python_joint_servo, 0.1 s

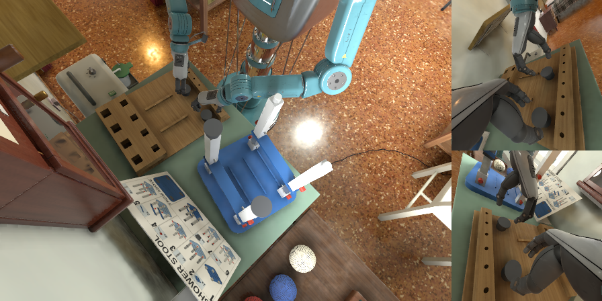R joints 47 21 -81 82 31 -42 30, 445 -12 841, -1 1 -100, 74 68 0, 58, tips 15 10 124, 21 83 126, 4 83 125. L joints 23 30 -43 91 43 -50 -14, 441 138 846, 1 1 -100, -68 73 0, 58, tips 15 -10 124, 21 -83 126, 4 -83 125. Torso joints 430. Base. Camera 734 501 1732, -25 -20 -95, -77 63 7
right.servo_j([0.813, 0.367, -1.422, 1.434, 0.537, -0.734, 0.531])
right.gripper.move(0.058)
right.move_thumb(0.015, 0.010, 0.124)
right.move_index(0.021, 0.083, 0.126)
right.move_middle(0.004, 0.083, 0.125)
left.servo_j([0.393, 0.532, -0.755, 1.586, 0.750, -0.866, -0.236])
left.gripper.move(0.058)
left.move_thumb(0.015, -0.010, 0.124)
left.move_index(0.021, -0.083, 0.126)
left.move_middle(0.004, -0.083, 0.125)
torso.move(0.430)
base.move(0.000, 0.000, 0.000)

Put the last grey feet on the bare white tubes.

right.servo_j([0.791, 0.357, -1.421, 1.414, 0.499, -0.723, 0.543])
right.gripper.move(0.057)
left.servo_j([0.410, 0.497, -0.770, 1.508, 0.770, -0.829, -0.277])
left.move_thumb(0.015, -0.011, 0.124)
left.move_middle(0.005, -0.083, 0.125)
